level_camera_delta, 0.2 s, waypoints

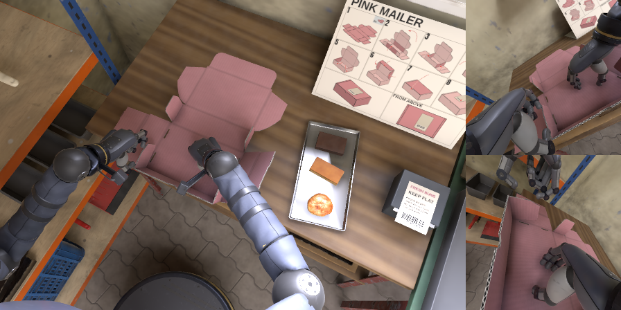R -140 964 359, -1 100 0, -56 0 83, 42, tips 15 18 124, 21 76 125, 4 74 125, -12 76 122, -28 78 109. L -304 890 361, 12 99 2, -42 7 -91, 26, tips 16 -18 107, 16 -75 107, 6 -44 75, -10 -40 66, -22 -39 59. Base. Camera 981, -5 93 37, 100 6 0

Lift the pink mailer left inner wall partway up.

R503514497499502500485t500502500i500498500m500500500l500500500 L421511540523500500499i501500500m500500500r500500500l500500500 B500500500
